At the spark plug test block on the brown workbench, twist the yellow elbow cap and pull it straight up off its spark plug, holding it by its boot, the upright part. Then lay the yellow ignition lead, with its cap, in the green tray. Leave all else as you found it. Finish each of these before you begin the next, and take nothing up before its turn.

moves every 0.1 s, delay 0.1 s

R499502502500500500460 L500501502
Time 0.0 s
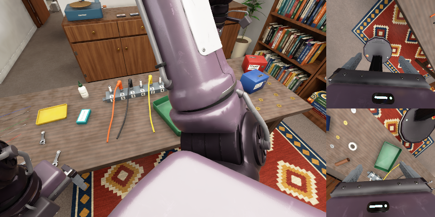C546 R539573379500600500452500412110e495489319 L447595269500600500548500588110e420496206

R498503503500498499460
R495505506500495499460
R489508510501490498500 L499502501
R485511513502485496500
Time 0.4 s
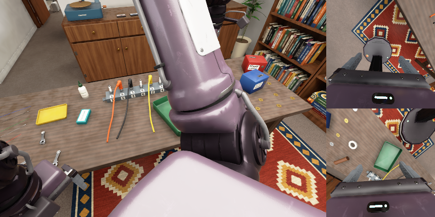C546 R537574381501600501460501409095e492490320 L447595269500600500548500588110e420496206

R480514516503480495460
R476517520503476494468 L499501502
R474518522503473494500
R473518523503472494500
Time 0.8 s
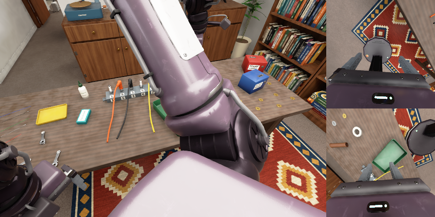C546 R528581389509599507494507400048e482498322 L447595269500600500548500588110e420496206

R473518523504472494500
R473518523504473494500
R472518523504473493500
R472518523504473493500
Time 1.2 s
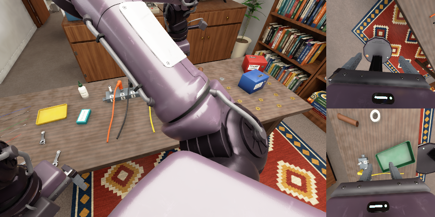C546 R516588398514598517536511407048e473507322 L447595269500600500548500588110e420496206

R472519522504472494500
R472519522504472494500
R471518523504473494500
R471518523503473494500
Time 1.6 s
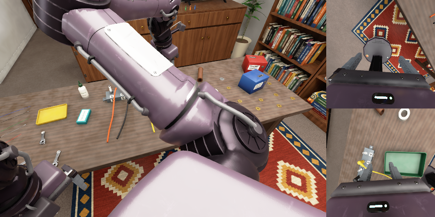C546 R504595408513595528572510431048e466516322 L447595269500600500548500588110e421496206

R471518523503472494500
R471519523504472494500
R471521523504473494500
R472524525504474494500
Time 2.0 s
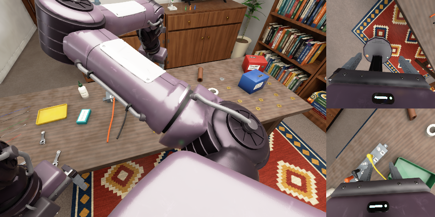C546 R491603417508592538595505468048e463526324 L447595269500600500548500588110e421496206

R478531525503479495500
R487538524502487497500
R495541523501494499500
R499539520
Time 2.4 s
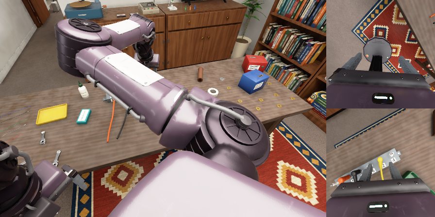C546 R485617427504591542599500490048e464537330 L447595269500600500548500588110e421496206

R501533516
R502526513
R501520510
R500516508
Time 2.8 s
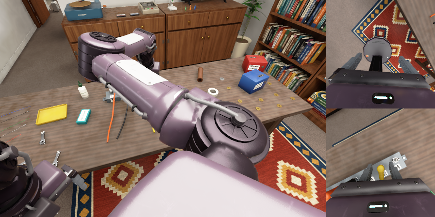C546 R485630433504591542599500490048e467544336 L447595269500600500548500588110e421496205

R500511506
hold
R500503502
hold
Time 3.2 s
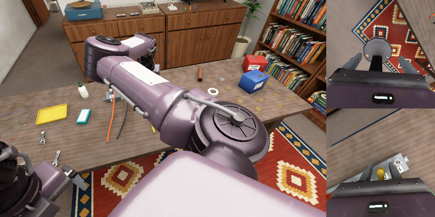C546 R485631434504591542599500490048e468545337 L447595269500600500548500588110e421496205

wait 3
R499504503
R499505503
hold
hold
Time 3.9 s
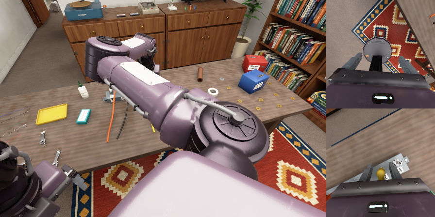C546 R485632434504591542599500489048e468546337 L447595269500600500548500588110e421496206

hold
R499502502500500500460
R499502502500500500460
R499502502500499500460
hold
R500503501500500500460
R500503501500501500469
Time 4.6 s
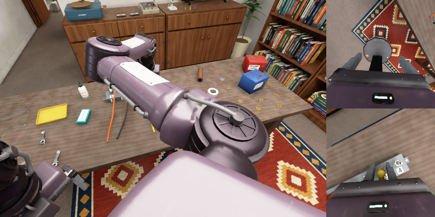C546 R485632434504590542600500490020e468546337 L447595269500600500548500588110e421496206

hold
hold
R499503502499501500500
R499503502499503500500
R500503502500507500500
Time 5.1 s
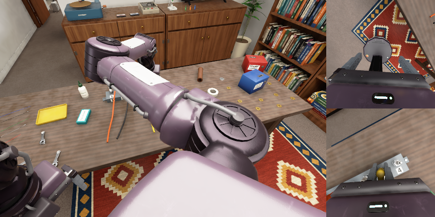C546 R485632434505591542599500488019e468546338 L447595269500600500548500588110e420496206

R500502501500512500500
R500502501500516500500
R501502501500518500500
R501502501500518500500
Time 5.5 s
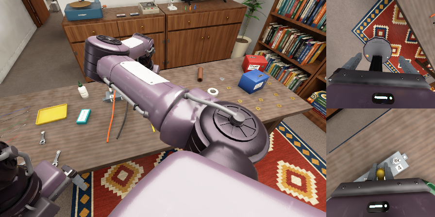C546 R486632434514590540594500467019e468545337 L447595269500600500548500588110e420496205

R501501501500519500500
R500501501500519500500
R500501500500519500500
R500501500500519501500
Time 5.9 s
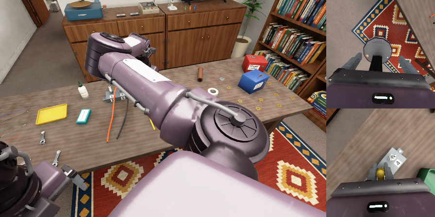C546 R487632433524590536584500445019e470544339 L447595269500600500548500588110e420496205

R500500500500519501500
R499500501500517500500
R499499501500514500500
R498498501500509501500
